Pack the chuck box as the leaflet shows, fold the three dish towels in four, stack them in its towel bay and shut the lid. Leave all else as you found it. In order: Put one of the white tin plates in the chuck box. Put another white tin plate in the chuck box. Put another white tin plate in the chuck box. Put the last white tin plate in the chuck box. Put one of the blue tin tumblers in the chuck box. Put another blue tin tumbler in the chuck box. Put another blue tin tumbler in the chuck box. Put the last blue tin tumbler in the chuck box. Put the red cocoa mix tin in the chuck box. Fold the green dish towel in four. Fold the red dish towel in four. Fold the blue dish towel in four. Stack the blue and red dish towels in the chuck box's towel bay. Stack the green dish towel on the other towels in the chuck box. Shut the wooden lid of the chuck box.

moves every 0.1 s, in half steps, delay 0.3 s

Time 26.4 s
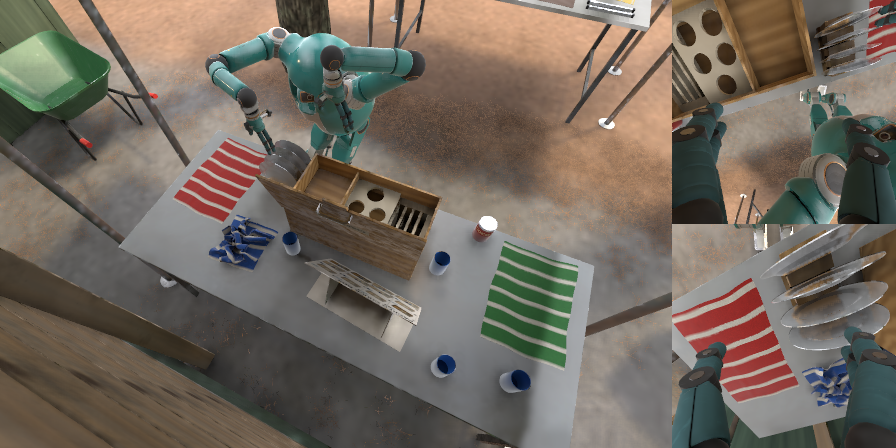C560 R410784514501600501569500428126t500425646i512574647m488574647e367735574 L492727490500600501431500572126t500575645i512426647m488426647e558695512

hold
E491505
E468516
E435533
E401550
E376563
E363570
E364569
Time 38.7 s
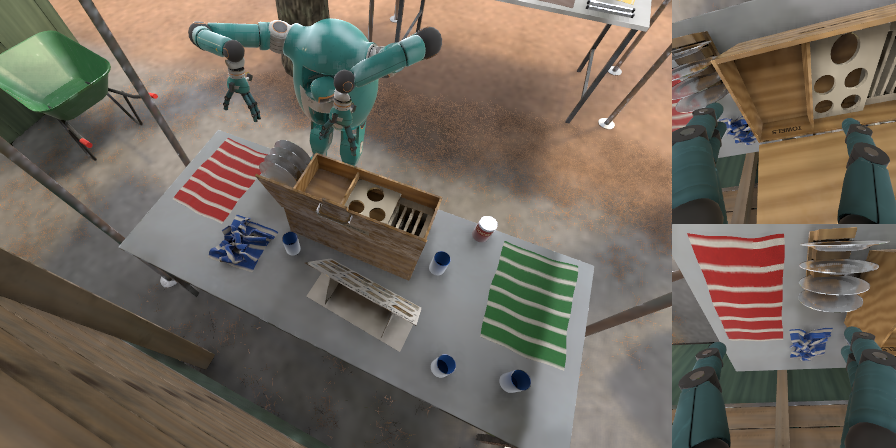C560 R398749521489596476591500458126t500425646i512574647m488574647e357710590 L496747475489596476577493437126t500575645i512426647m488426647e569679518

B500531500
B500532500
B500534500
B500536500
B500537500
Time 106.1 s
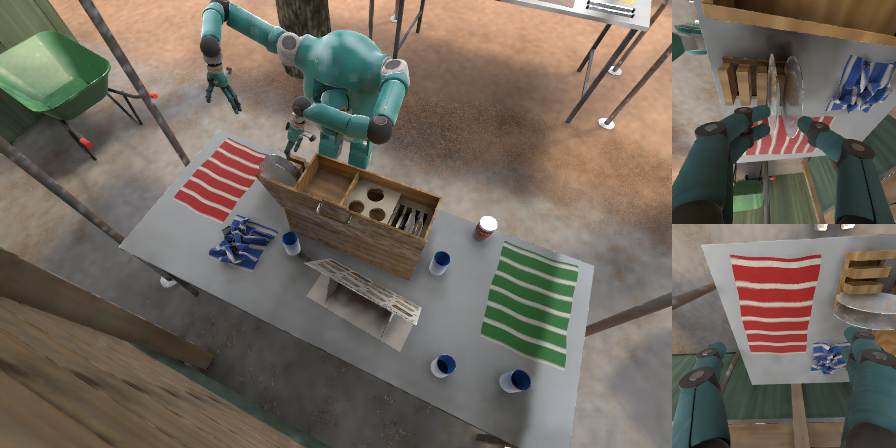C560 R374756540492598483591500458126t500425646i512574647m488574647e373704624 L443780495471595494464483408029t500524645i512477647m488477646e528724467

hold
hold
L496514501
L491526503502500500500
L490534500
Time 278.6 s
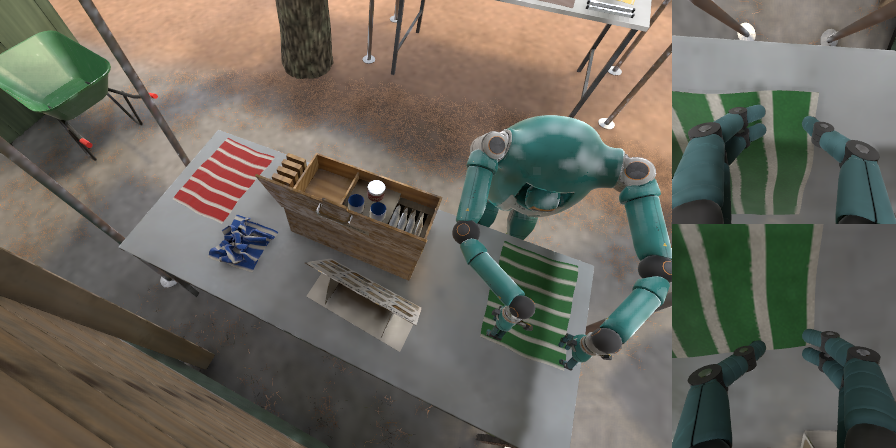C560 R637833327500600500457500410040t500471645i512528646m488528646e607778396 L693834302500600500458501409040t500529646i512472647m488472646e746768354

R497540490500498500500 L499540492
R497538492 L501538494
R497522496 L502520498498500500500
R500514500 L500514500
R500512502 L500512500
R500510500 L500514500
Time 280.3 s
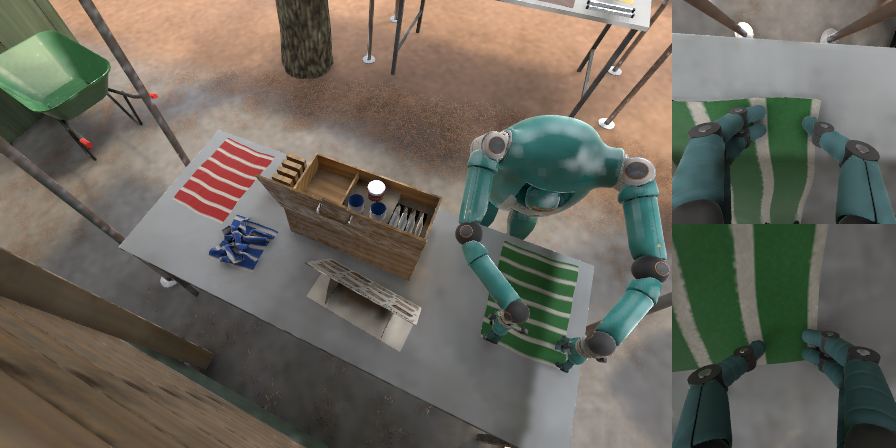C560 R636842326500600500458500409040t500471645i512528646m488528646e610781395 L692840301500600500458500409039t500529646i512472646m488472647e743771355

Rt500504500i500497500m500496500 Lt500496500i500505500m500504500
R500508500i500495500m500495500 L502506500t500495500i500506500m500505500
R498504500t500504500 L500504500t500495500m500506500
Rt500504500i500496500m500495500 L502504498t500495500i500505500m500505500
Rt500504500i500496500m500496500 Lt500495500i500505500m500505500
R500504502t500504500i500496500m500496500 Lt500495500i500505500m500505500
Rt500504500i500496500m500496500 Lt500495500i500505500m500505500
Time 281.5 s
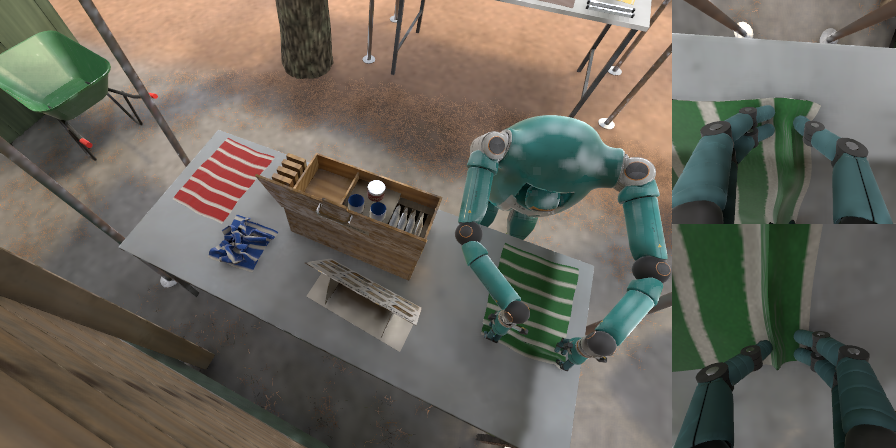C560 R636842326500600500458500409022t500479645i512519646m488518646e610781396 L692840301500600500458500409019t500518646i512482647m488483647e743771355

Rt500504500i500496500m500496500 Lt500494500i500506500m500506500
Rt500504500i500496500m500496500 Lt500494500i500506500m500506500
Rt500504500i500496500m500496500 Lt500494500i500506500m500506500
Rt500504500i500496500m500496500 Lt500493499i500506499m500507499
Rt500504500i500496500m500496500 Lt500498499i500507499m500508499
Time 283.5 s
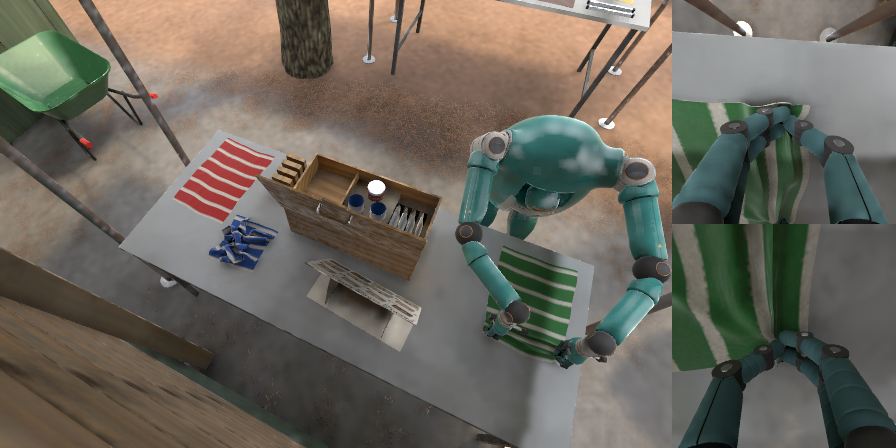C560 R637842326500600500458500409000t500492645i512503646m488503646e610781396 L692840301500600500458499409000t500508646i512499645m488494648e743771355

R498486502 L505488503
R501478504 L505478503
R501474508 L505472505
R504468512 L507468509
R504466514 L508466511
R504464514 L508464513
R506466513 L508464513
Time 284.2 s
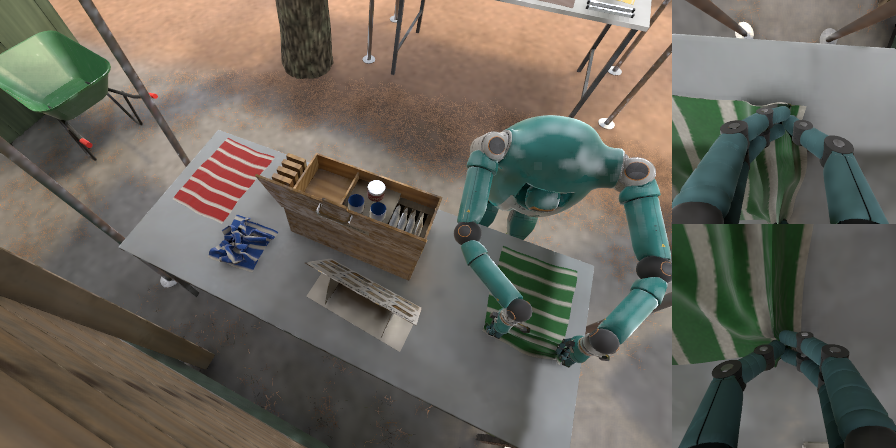C560 R637838327500600500458500409000t500493645i512503646m488503646e608780396 L693836302500600500458500409000t500507646i512498646m488494648e746769354

R503478510 L507476507
hold
hold
hold
hold
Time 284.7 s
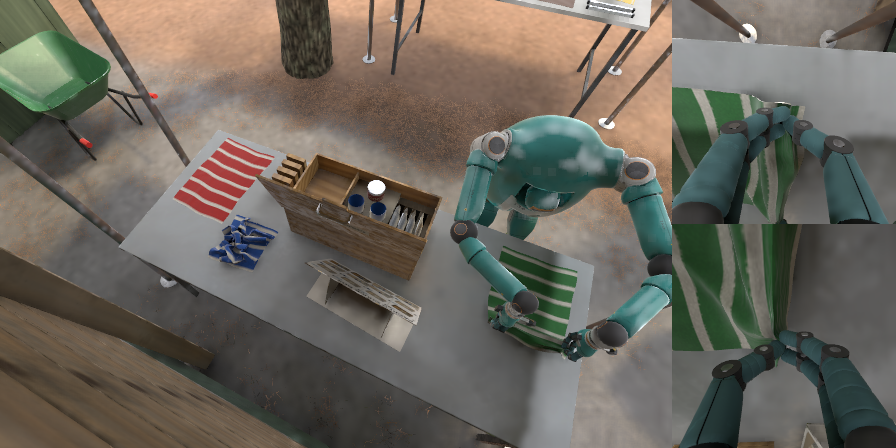C560 R638829330500600500458500409000t500493645i512503646m488503646e605779396 L694827305500600500458500409000t500507646i512498646m488494648e751765353

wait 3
B498500500
B491501500
B479503500
B465505500
B453507500
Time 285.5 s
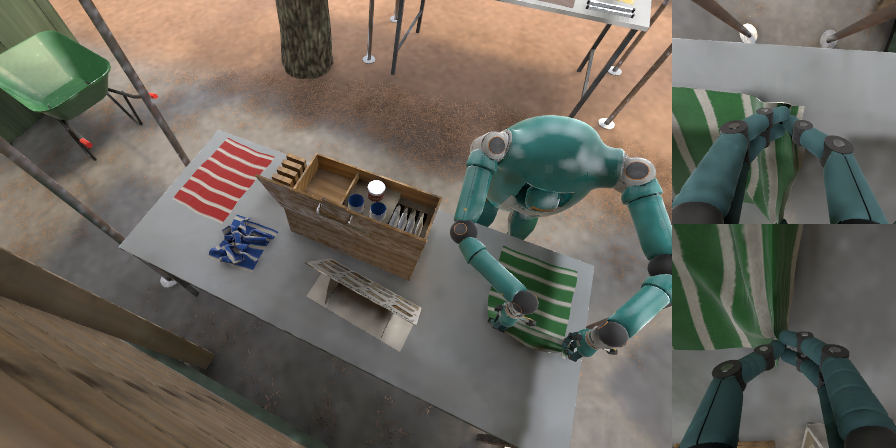C560 R638829330500600500458500409000t500493645i512503646m488503646e605779396 L694828305500600500458500409000t500507646i512498646m488494648e751765354

B445508500
B440508500
B438508500
B440508500
B445508500
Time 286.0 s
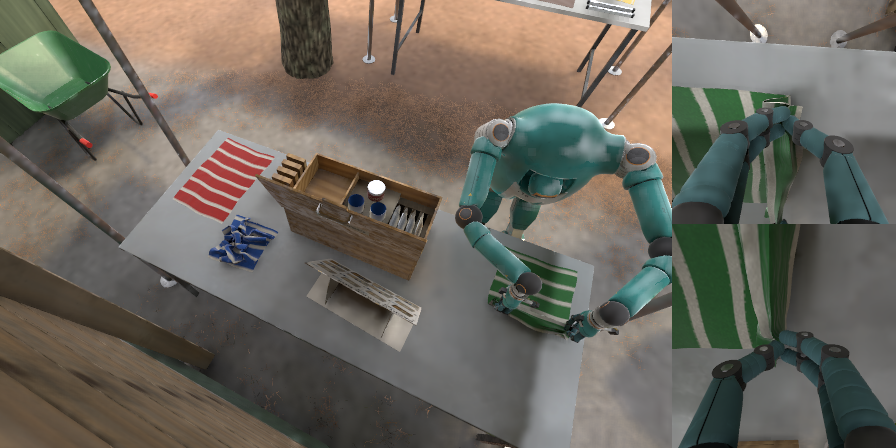C560 R646829348500600500458500409000t500493645i512503646m488503646e613779415 L702827323500600500458500409000t500507646i512498646m488494648e760765372

B452507500
B462505500
B474503500
B488502500
hold
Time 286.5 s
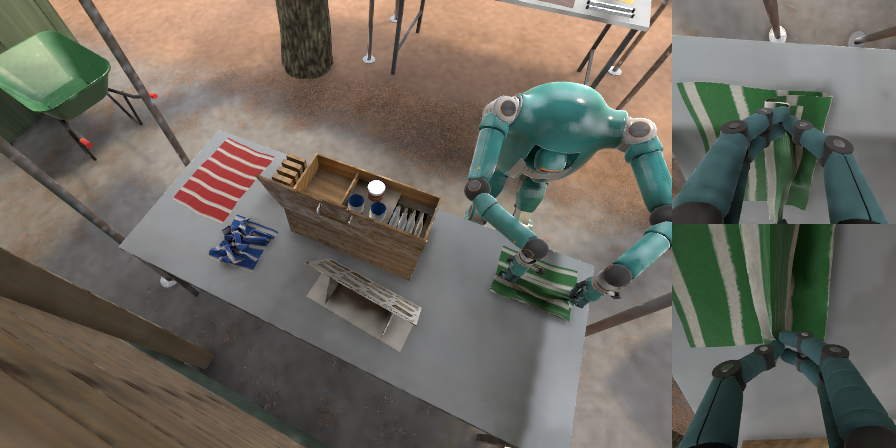C560 R660829377500600500458500409000t500493645i512503646m488503646e626779443 L716827352500600500458500409000t500507646i512498646m488494648e773765400

hold
hold
hold
hold
hold
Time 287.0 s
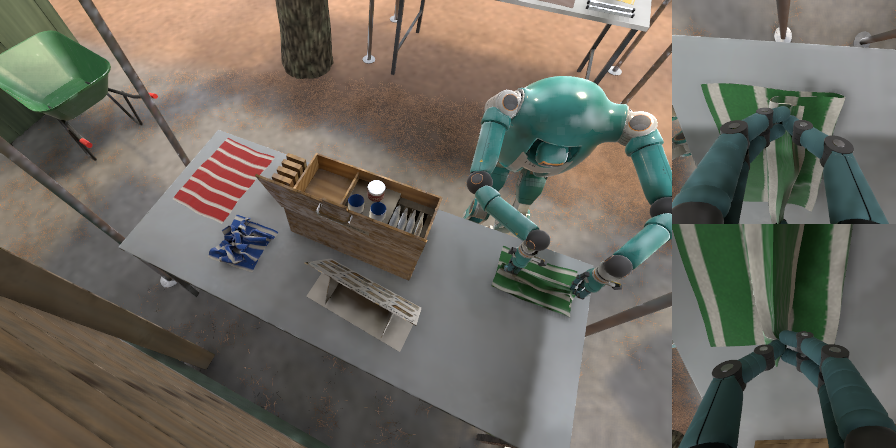C560 R662830383500600500458500409000t500493645i512503646m488503646e629779449 L718828358500600500458500409000t500507646i512498646m488494648e776765407

hold
hold
hold
R503502508491500505500 L503502508490500503500
R506504515481500509500 L509502517481500509500
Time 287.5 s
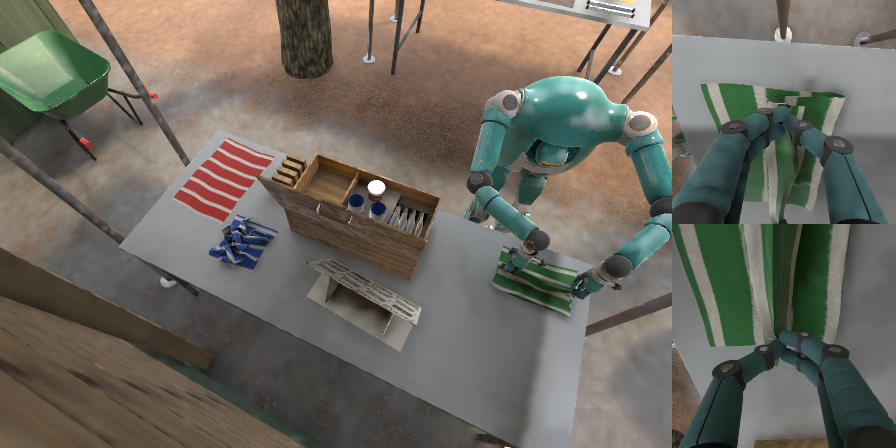C560 R662829383500600500458500409000t500493645i512503646m488503646e629779449 L718827358500600500458500409000t500507646i512498646m488494648e776765407

R509506519477500510500 L511502521477500511500
R509504519477500510500 L509502521477500511500i500513492
R509506519479500511500 L509504521479500509500t500473482
R509506517479500511500 L509504521479500509500
R509506517479500509500 L509506521477500511500
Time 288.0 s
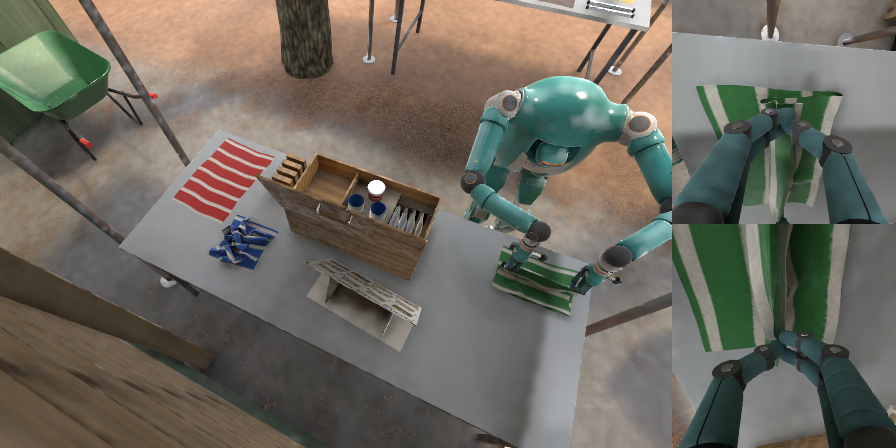C560 R664830386494599487458485410000t500493645i512503646m488503646e625783453 L720828361494599487458485410000t500505645i512504643m488494648e785766408

R509508519477500510500 L509506521477500511500
R509510519477500511500 L511508521479500511500
R509510519479500511500 L511510521479500511500
R509510519479500509500 L510510523479500511500
R509512521477500510500 L510510523479500509500
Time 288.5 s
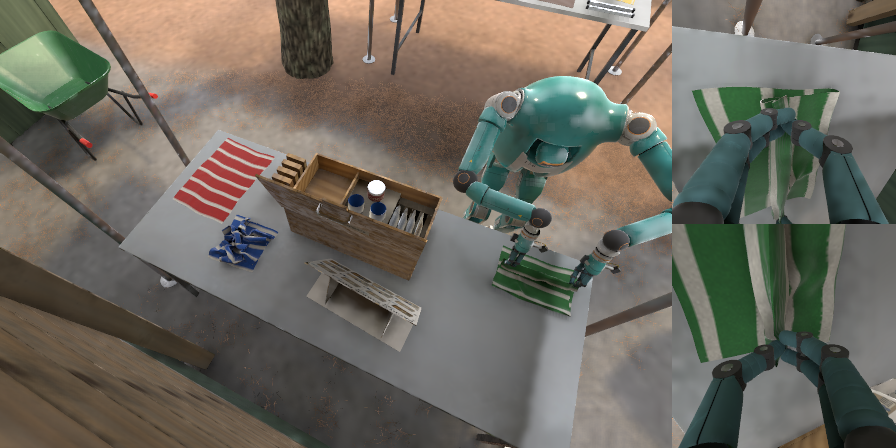C560 R666832390484593467460463416000t500493644i512503645m488503646e620788459 L722830366485593466461463416000t500505645i512504643m488494648e799768413

R509512521477500511500 L510512523479500509500
R509512519479500511500 L510512523477500511500
R511514519479500511500 L509512521477500511500
R509512519479500509500e500512510 L509512519479500509500
R506508511487500506500 L506508513489500506500
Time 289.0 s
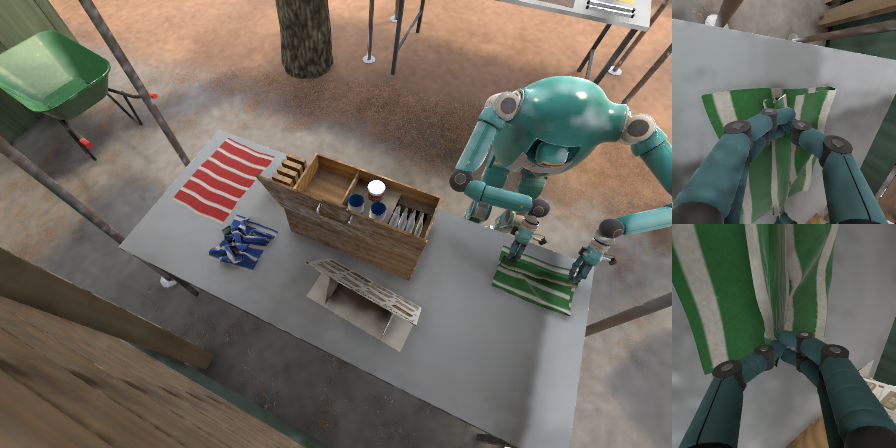C560 R668834395476582449465443425000t500493644i512503645m488503646e618794463 L725833372476583449465444425000t500505645i512504643m488494648e809772419

R501502504 L503502506496500503500
hold
hold
hold
hold
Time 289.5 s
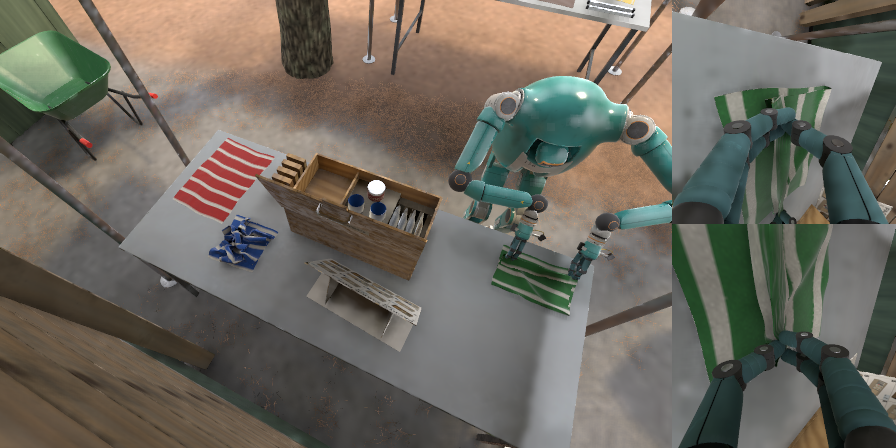C560 R669836398471574439468433433000t500493644i512503645m488503646e618797466 L726834375472574439469433433000t500505645i512504643m488494648e815776424

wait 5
Rt500520488i500486492m500485491 Lt500479487i500507495m500520489
Rt500502496i500503498m500502498 Lt500498496i500490501m500502496
R500500502t500485501i500519501m500519501 Lt500517500i500480503m500484499
Rt500480501i500523501m500523501 Lt500520501i500474504m500480499
Rt500479502i500523502m500523501 Lt500524502i500477504m500479500
Rt500489501i500511501m500511501 Lt500512501i500485501m500489500
Rt500497500m500504500 Lt500505500i500493500m500496500
Li500497500
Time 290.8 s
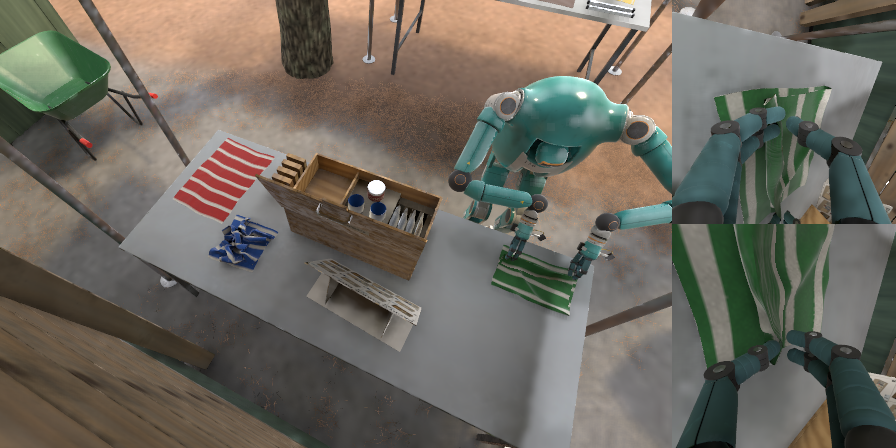C560 R669836399471574440468433433016t500483645i512515646m488515646e618797466 L726834375472574439469433433012t500516644i512489645m488484646e815776424

Rt500501500m500499500 L500500502t500499500m500501500
R502500502
R503500504 L503500504
R505498507 L505500505e502492500
R506496515502500498500 L506498513502500498500
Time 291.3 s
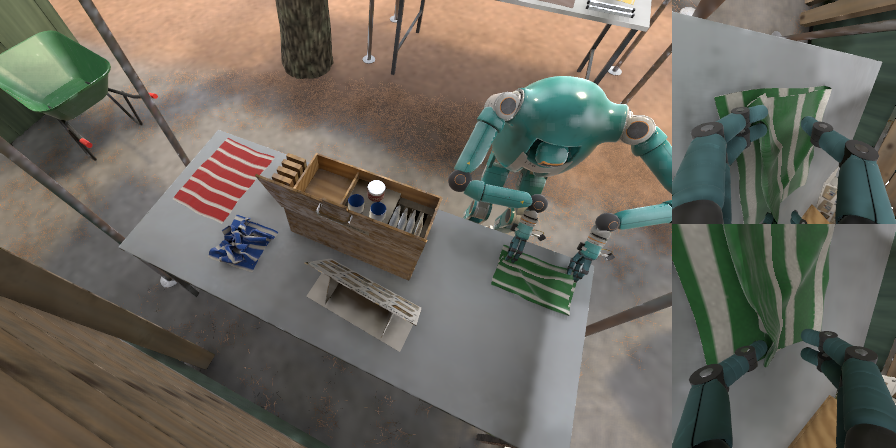C560 R669836399471574440468433433037t500472645i512527647m488526646e618797466 L726834375472574439469433433036t500528645i512474646m488473646e815776424

R509496521506498497500 L507494519504500497500
R510496523506500497500 L510494523506500497500
R511494523506500497500 L511494523508500497500
R512494525508500497500 L511494523508500497500
R512494525508500497500 L511494523506500497500
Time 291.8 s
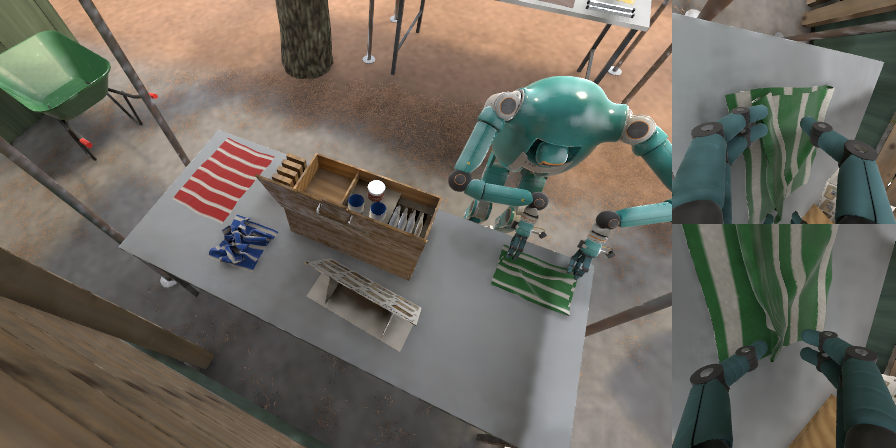C560 R671836402473576441468435431036t500473645i512527647m488526647e618797466 L727834378473575440468434432035t500527645i512474646m488474646e816775424

R512496525506500497500 L510494523506500497500
R512496525506500499500 L510494523506500497500
R509496517504500499500 L506494515504500499500
L503498508
hold
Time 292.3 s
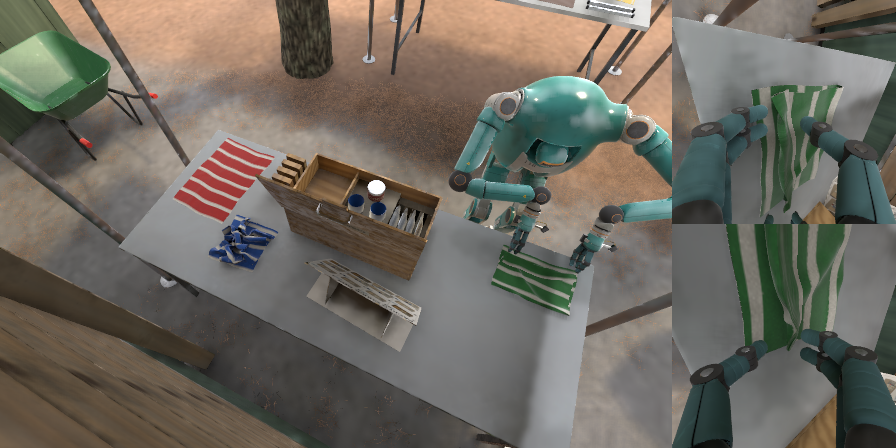C560 R674834408475580445466440428036t500473645i512527647m488526647e619799467 L731832384475580445466439428035t500527645i512474646m488474646e818772425

hold
hold
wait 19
R502494488509500495500t500498500i500501500m500502500 L495496493511500494500t500502500i500498500m500498500
R507490477521502491500t500490500i500510500m500511500 L488492488521500489500t500511500i500489500m500490500
R508488471525500488500t500481500i500518500m500519500e514480474 L485490484523500489500t500519500i500481500m500481500
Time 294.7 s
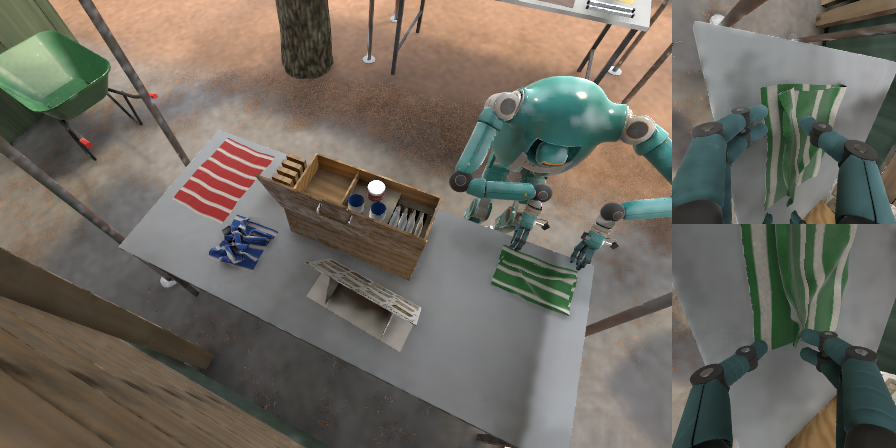C560 R675834410475581447466441427036t500473645i512527647m488526647e620799467 L731832386475581446466441427035t500527645i512474646m488474646e819771425

R508488473525500488500t500482500i500518500m500518500e513480476 L486492486523500489500t500518500i500482500m500482500
R506486473523500489500e515480476 L486490486525500488500m500488500
R506488475523500489500t500495500 L485490484525500488500
R506492473525500488500 L485494484525500488500
R506494473523500489500e514470474 L485496484523500489500
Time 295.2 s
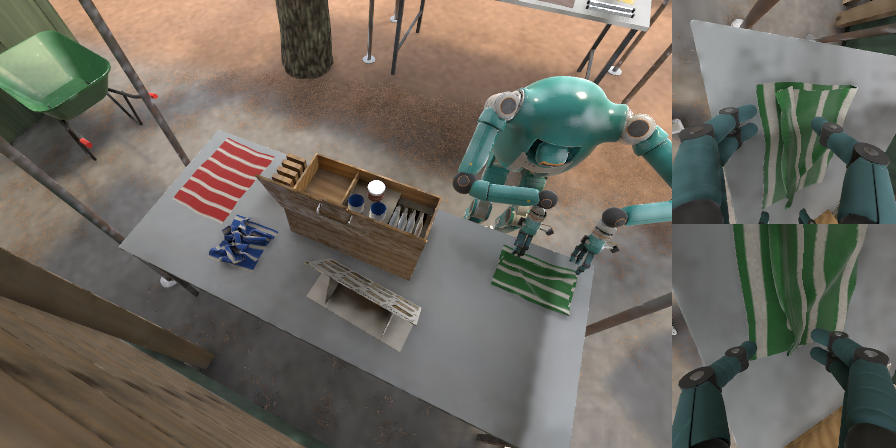C560 R676831405481590461462457418066t500458646i512540647m488541647e623796462 L729830384482590460462456419066t500542646i512459647m488459646e813768420

R504500473523500489500e508464474 L488500486523500490500
R502502473523500489500e513470476 L488504486523500490500
R502508473523500489500 L486508486523500489500
R502512473523500489500 L486514486523500489500
R501522480517500491500 L488522488519500491500
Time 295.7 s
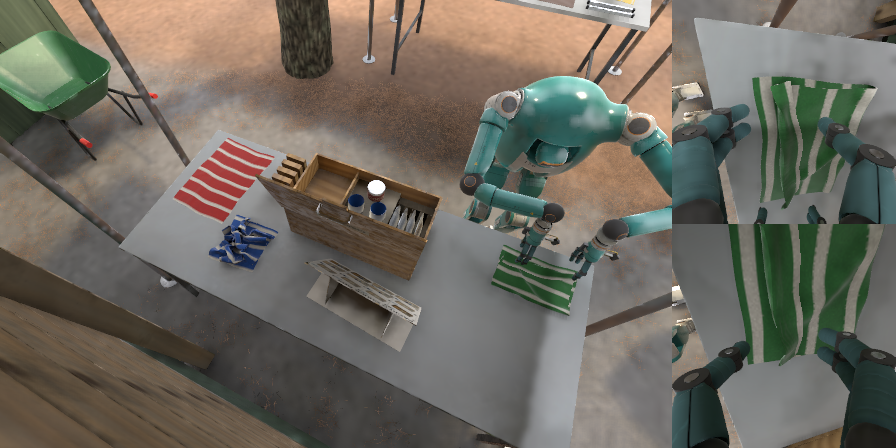C560 R678830398491598481458480411076t500453646i512546647m488546647e627789455 L725828380491598481459480411075t500547645i512454647m488455646e802766413

R500530486511500494500 L493530493511500494500
R499522494506500497500 L497522496506500497500
hold
R500500500
hold
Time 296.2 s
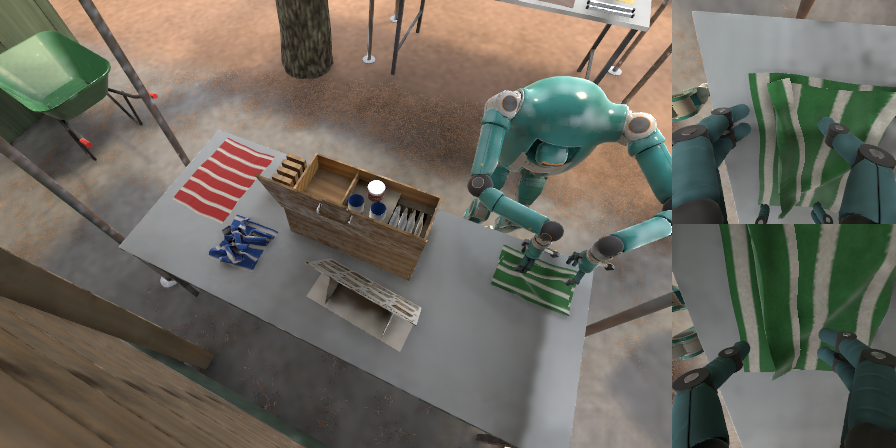C560 R679835393500600500457500410076t500453646i512546647m488546647e633786451 L722833378500600500458500409075t500547645i512454647m488454646e790769410

R500502500 L500502500
R500512502 L501510504
R500522502 L503520506
R500526502 L503526508
R503522504 L503524508
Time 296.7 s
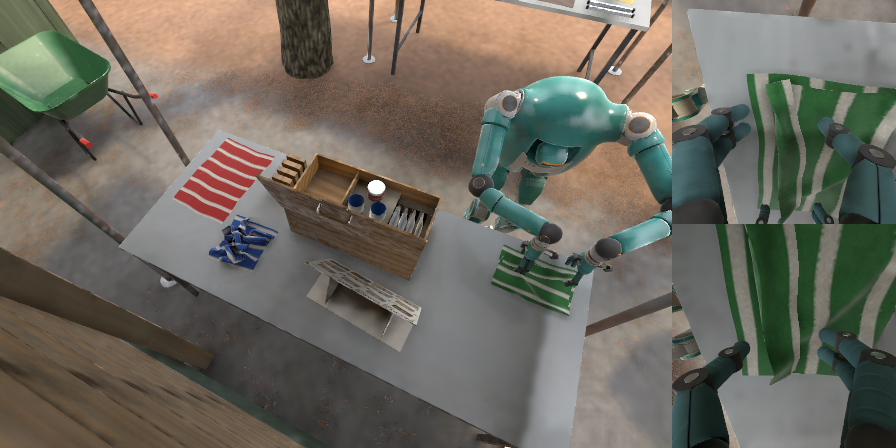C560 R679836393500600500457500409076t500453646i512546647m488546647e633786451 L722835377500600500458501409075t500547645i512454647m488454646e789769410

R505514507 L506516511
R506506511 L506506513
R506502515 L508500515
R506502515 L507500517
R506500513 L507500517
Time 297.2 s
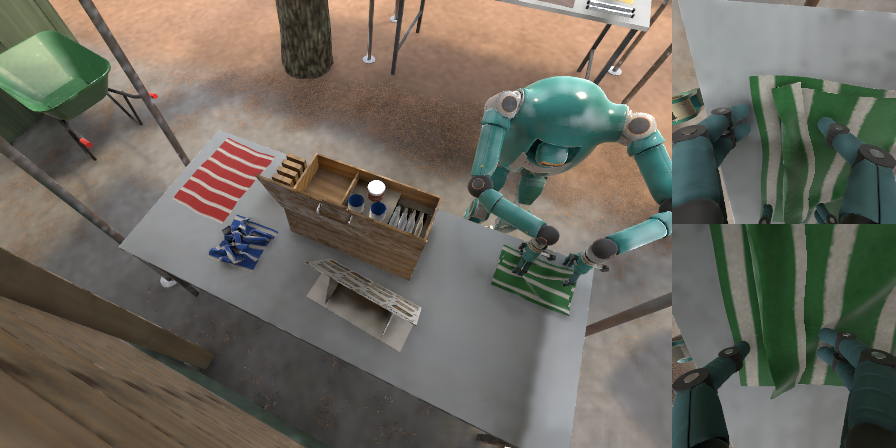C560 R680841394500600500457500409076t500453646i512546647m488546647e634789453 L723840380500600500458501409075t500547645i512454647m488454646e790772411

R506500513 L508500515
R506500513 L508500515e512492502
R506500513 L507500517
R506500513 L507498517
R506500513 L508500515
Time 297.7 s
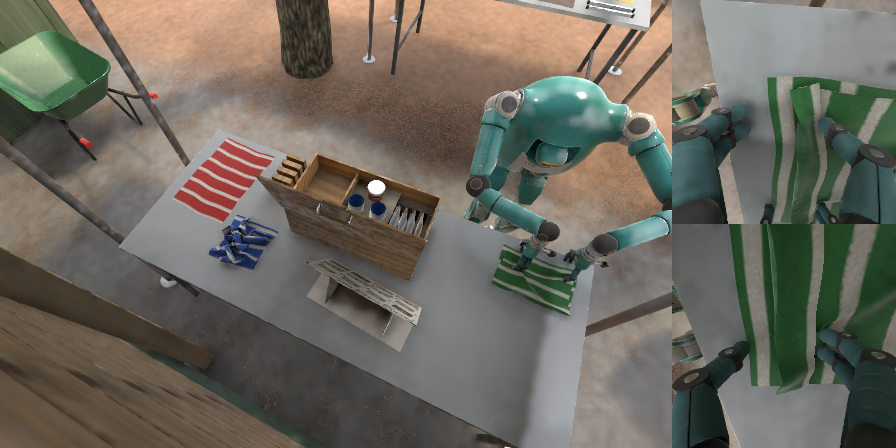C560 R681841398500600500457500409076t500453646i512546647m488546647e633791454 L725840384500600500458500409075t500547645i512454647m488454646e794772412

hold
R503500504
hold
hold
hold
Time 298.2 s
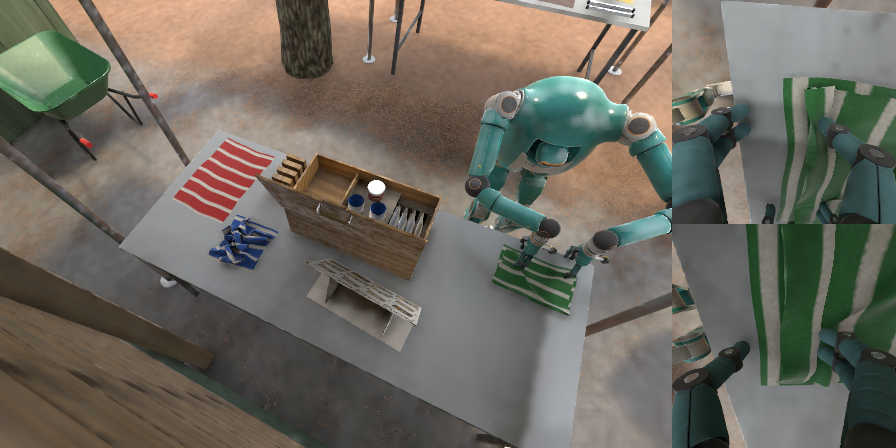C560 R683841401500600500457500410076t500453646i512546647m488546647e632792455 L727840388500600500458500409075t500547645i512454647m488454646e797771413

R500500502 L494500489
R501500506 L489498477
R501500508 L486498472
R503500508 L488498474
R503500508 L494506485
R503500508 L499510496
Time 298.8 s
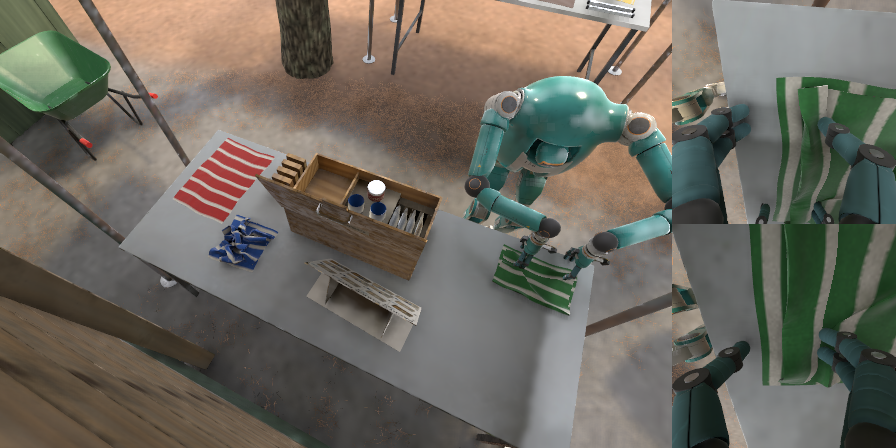C560 R683841402500600500458500409076t500453646i512546647m488546647e632792455 L726840385500600501458501409075t500547645i512454647m488454646e795771412

R501500508 L503510506
R501500508 L506504511
R503500508 L508502513
R503500508 L508502513
R503500506 L506502513t500499500
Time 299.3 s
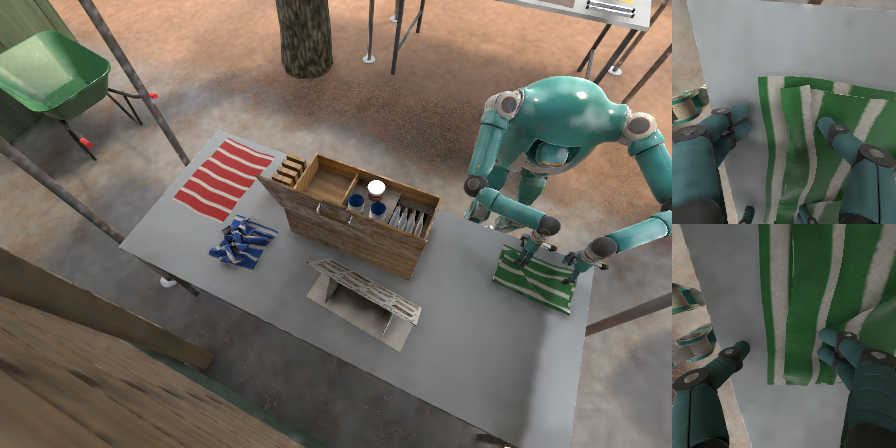C560 R684841404500600500457500410076t500453646i512546647m488546647e631793456 L724841382500600500458501409076t500547645i512454647m488454646e792772411

R501500506 L506502513
R503500508 L506502513
R503500508 L506502515i500499500
R503500508 L506502515
R501500508 L506502513i500498500
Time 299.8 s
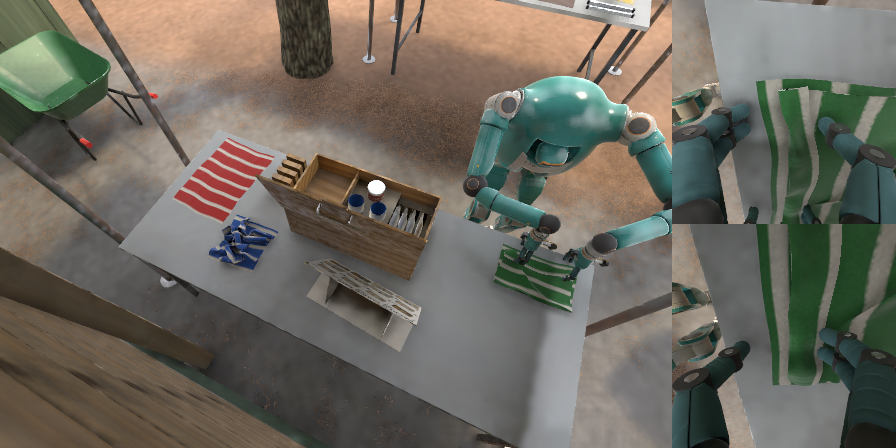C560 R684841405500600500458500409076t500453646i512546647m488546647e631794457 L726841385500600500458500409075t500547645i512455646m488454646e795772412

hold
hold
hold
R500492498t500508500i500492500m500492500e493486493 L500494500t500491500i500509500m500509500
R498482498t500512500i500488500m500488500e488478490 L500484500t500488500i500512500m500512500
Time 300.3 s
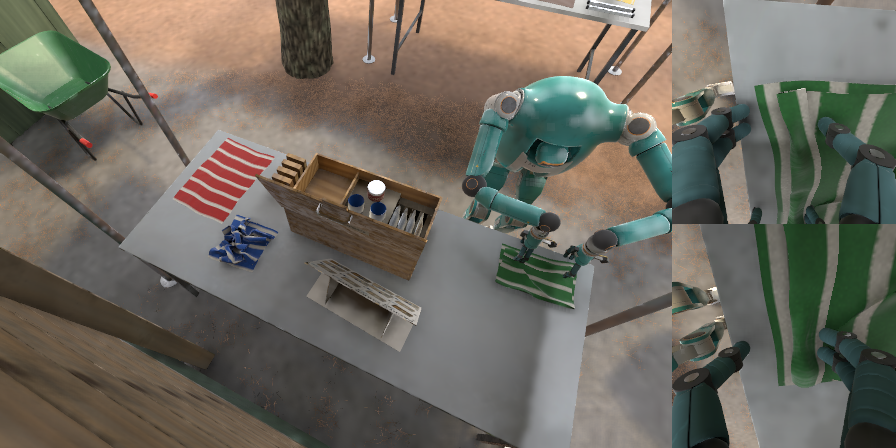C560 R685841407500600500458500409076t500453646i512546647m488546647e631795458 L727841389500600500458500409075t500547645i512454646m488454646e797772413

R496478499t500512500i500488500m500488500e488476490 L499480496t500488500i500512500m500512500
R496480499t500512500i500488500m500488500e491478491 L501482496t500488500i500512500m500512500
R491484495t500512500i500488500m500488500 L501484494t500488500i500512500m500512500
R487490492502500500500t500512500i500488500m500488500 L500488490t500488500i500512500m500512500
R482496491t500512500i500488500m500488500 L500494490t500489500i500512500m500512500
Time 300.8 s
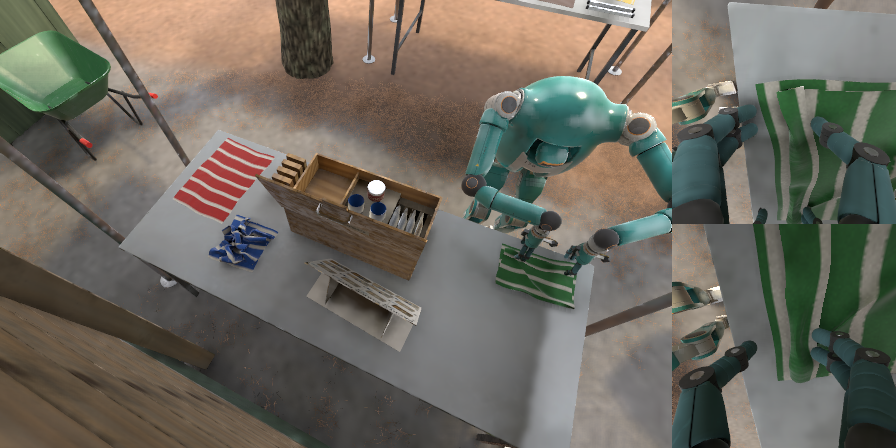C560 R684838407500600500458500409057t500463646i512537647m488536647e629791456 L727839388500600500458500409056t500537645i512464646m488464646e797770413

R482498491t500507498i500494499m500494499 L500496490502500500500t500496499i500503499m500503499
R482500491t500503500i500497500m500497500 L500498490t500487496i500510497m500510497
R482500491502500498500t500506498i500495499m500495499 L500500490t500498500i500501500m500501500
R482500491t500515495i500489496m500489496 L500500490t500490497i500508498m500508498
R482500491t500502500i500498500m500498500 L500500490502500498500t500503502i500499502m500499502
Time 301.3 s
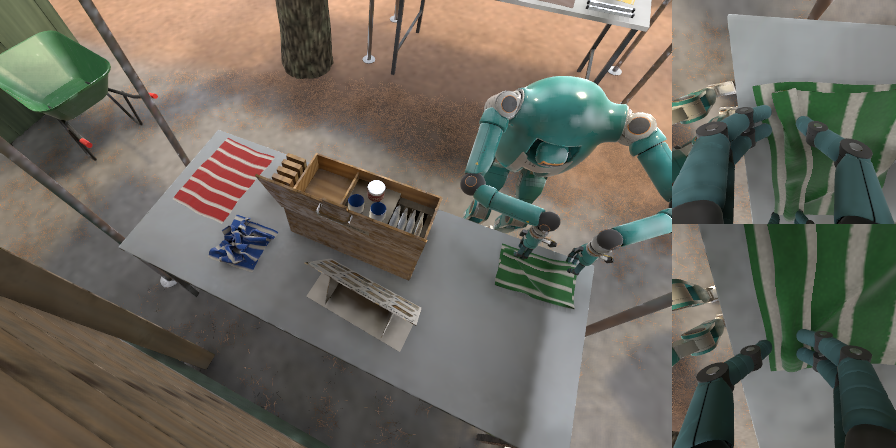C560 R681836405500600501458501409025t500479645i512521647m488521647e627788455 L728836386500600501458501409025t500522645i512479646m488479646e797769412

R482500491t500506498i500494498m500494498 L500500490t500496500i500503500m500503500
R482500491502500500500t500492503i500504502m500505502 L500500490t500505503i500498502m500497502
R484500490 L500500490
R484500488m500504502 L500500490t500504501
R482500491m500502501 L501500492502500500500m500499500
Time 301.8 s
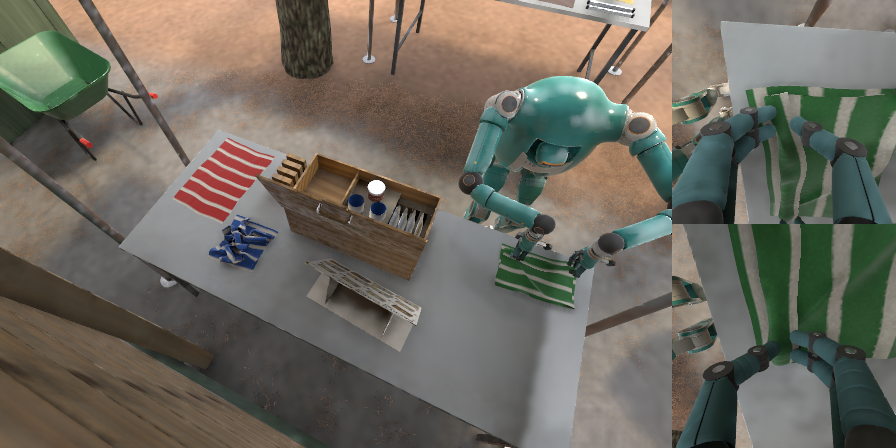C560 R676836403501600502458502409011t500487643i512515645m488515645e625787456 L728836383501600502458503409015t500516644i512483646m488484646e796769412

R482500491502500500500 L501500492
R485504492 L501502492
R489506494 L501506492
R493508497 L501508496
R498510498 L500510500
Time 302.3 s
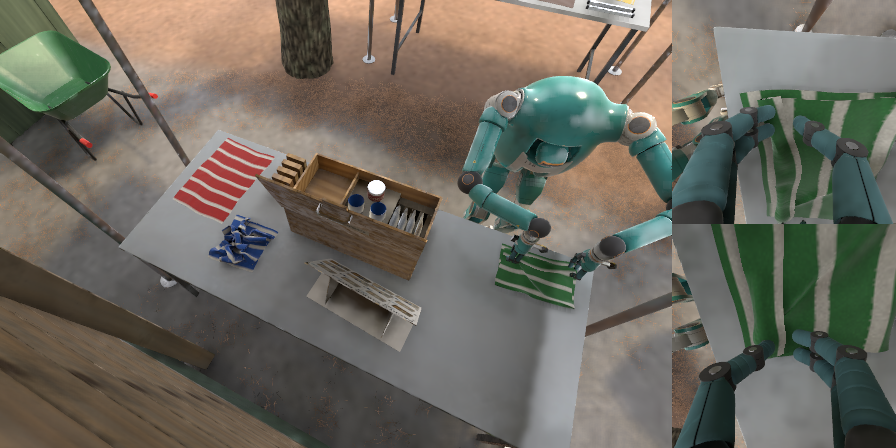C560 R671836400502600503458503410019t500481645i512517646m488518647e624786456 L728836381502600503458504409019t500519646i512482647m488482647e794769411

L500506500
hold
hold
hold
R499506496 L497504496
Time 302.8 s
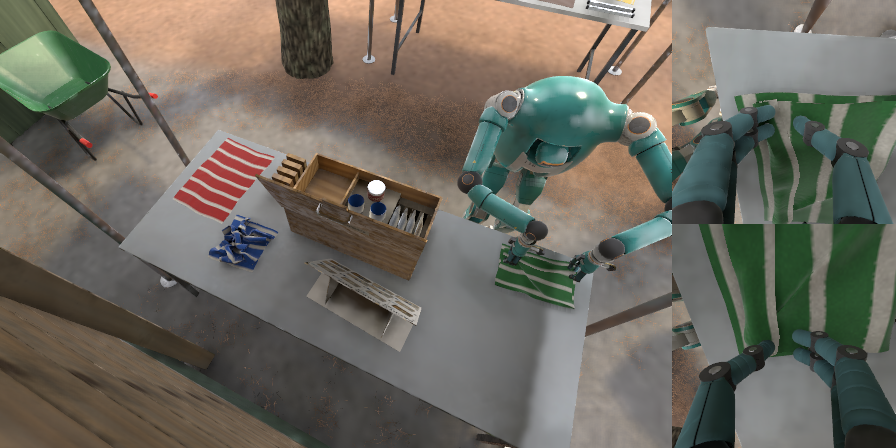C560 R670838399502600504458504410019t500481645i512517646m488518647e623787456 L728837380502600503458504409020t500519646i512482647m488482647e794770411

R497510494 L495508495
R497512492 L493510495
R497512494 L495510495
R497512496 L497510496
R500512500 L500510500
R500512500 L500510500
